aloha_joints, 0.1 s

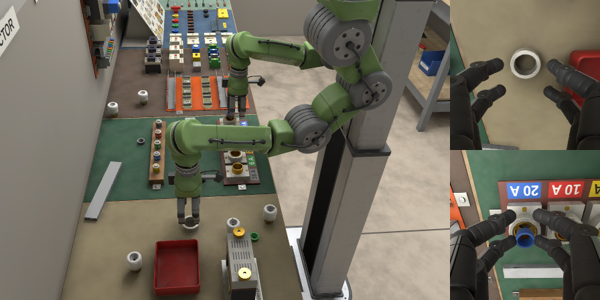R joints -3 -62 50 115 44 -126 -43, 241 -190 71, 3 0 -100, 0 100 0, 18, tips 18 -17 147, 18 17 146, -18 19 147, -18 -19 147. L joints 10 -36 71 66 134 128 31, 408 255 65, -1 -1 -100, 6 100 -1, 50, tips 19 33 147, 18 -33 147, -18 -33 146, -18 33 146. Torso joints 814. Base. Camera 392 1032 927, -7 -76 -64, -100 8 2
[0.178, -0.624, 1.246, 1.158, 2.345, 2.241, 0.534, 0.39, 0.019, 0.033, 0.147, 0.018, -0.033, 0.147, -0.018, -0.033, 0.146, -0.018, 0.033, 0.146, -0.053, -1.089, 0.866, 2.013, 0.773, -2.202, -0.744, 0.15, 0.018, -0.017, 0.147, 0.018, 0.017, 0.146, -0.018, 0.019, 0.147, -0.018, -0.019, 0.147, 0.814, 0.000, 0.000, 0.000]

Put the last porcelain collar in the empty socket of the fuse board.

[0.183, -0.618, 1.207, 1.178, 2.363, 2.202, 0.607, 0.39, 0.019, 0.033, 0.147, 0.018, -0.033, 0.147, -0.018, -0.033, 0.146, -0.018, 0.033, 0.146, -0.051, -1.056, 0.826, 2.036, 0.792, -2.232, -0.727, 0.15, 0.018, -0.018, 0.147, 0.018, 0.017, 0.146, -0.018, 0.012, 0.145, -0.018, -0.011, 0.145, 0.814, 0.000, 0.000, 0.000]
